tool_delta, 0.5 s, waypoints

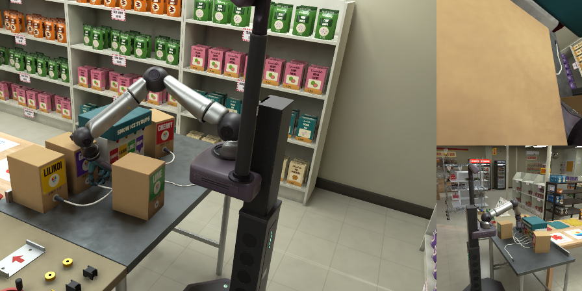R -433 840 1404, -21 97 -15, 65 26 72, 12, tips 16 34 125, 23 61 125, 6 61 124, -10 43 56, -22 41 51. Base. Camera 885, 4 41 91, 100 -9 0

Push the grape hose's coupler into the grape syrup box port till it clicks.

R506498500500500500488t504522491i498489496m499490496r500499500l501500501
